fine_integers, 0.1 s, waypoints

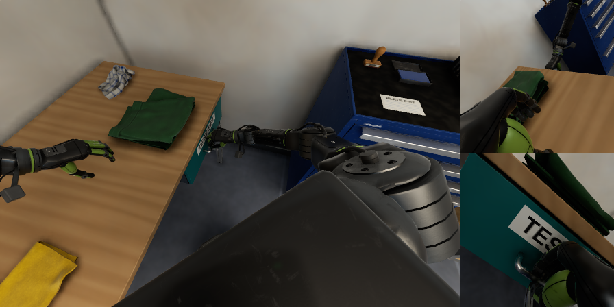R 555 -224 670, 32 29 -90, 66 61 43, 2, tips 15 41 121, 21 57 123, 4 58 123, -13 59 122, -27 61 109. L 517 175 901, 4 -20 -98, -24 95 -20, 60, tips 15 -9 124, 21 -84 125, 4 -84 125, -13 -85 122, -28 -87 109. Base. Head -31 57. Camera 83 -37 1383, 46 -28 -84, -52 -85 0
55461,-22447,66995,11674,26504,6021,172,1543,4053,12144,2085,5664,12338,395,5786,12325,-1299,5925,12220,-2732,6061,10932,51694,17467,90107,-3880,30867,-3120,5977,1460,-918,12428,2127,-8384,12527,405,-8406,12503,-1250,-8453,12156,-2782,-8699,10937,0,0,0,-5476,10005

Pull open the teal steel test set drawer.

55609,-22247,67306,11666,26426,6095,0,1863,6282,11139,1985,4611,11991,392,5171,12226,-1197,5442,12015,-2738,5828,10838,51681,17502,90105,-3874,30872,-3089,5923,1474,-980,12425,2123,-8402,12527,408,-8423,12506,-1247,-8471,12158,-2764,-8611,10939,-7,-7,-4,-5351,9944
